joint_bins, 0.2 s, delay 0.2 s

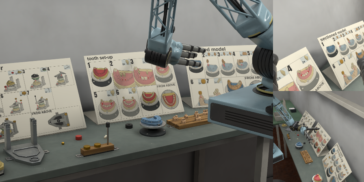R joints -67 41 -53 138 -87 54 -89, 585 -89 301, 47 -88 -7, -86 -44 -25, 152, tips 0 -93 176, 30 118 163, 0 90 178, -30 118 163. Torso joints 512. Camera -631 1381 600, 68 -69 -25, -71 -70 1

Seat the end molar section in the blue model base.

128 128 128 128 128 128 128 248 128 133 128 128 128 128 128 122 128 128 128 128 128
